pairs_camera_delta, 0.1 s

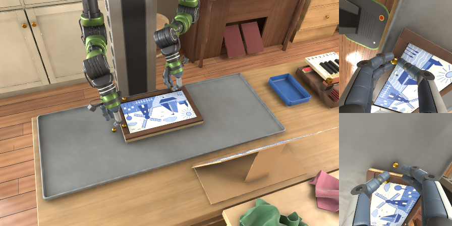R -223 27 1142, -7 65 76, -64 -61 46, 26, tips 0 -22 145, 12 21 147, -12 21 146. L 12 -119 1318, -7 65 76, 64 61 -47, 7, tips 0 12 145, 12 -12 146, -12 -12 146. Base. Camera 1704, 4 -68 -73

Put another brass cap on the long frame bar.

R: position x=+0 y=+0 z=+0 grip=+1 thumb thumb_x=+0 thumb_y=+0 thumb_z=+0 index index_x=+0 index_y=+0 index_z=+0 middle middle_x=+0 middle_y=+0 middle_z=+0 | L: position x=+0 y=+2 z=+3 grip=-7 thumb thumb_x=+0 thumb_y=-2 thumb_z=-1 index index_x=+0 index_y=+1 index_z=-1 middle middle_x=+0 middle_y=+1 middle_z=-1 | base forward=+0 left=+0 turn_left=+0.0
